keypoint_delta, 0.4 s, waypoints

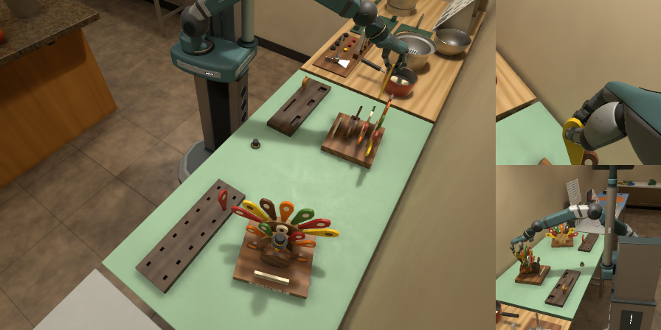R 531 645 938, 20 98 -1, 91 -19 -36, 2, tips 17 39 124, 20 57 127, 4 56 125. Base. Camera 920, 1 80 60, 100 -1 0

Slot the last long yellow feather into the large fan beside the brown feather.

R528553482503500496495502500t502517493i500488496m501495497
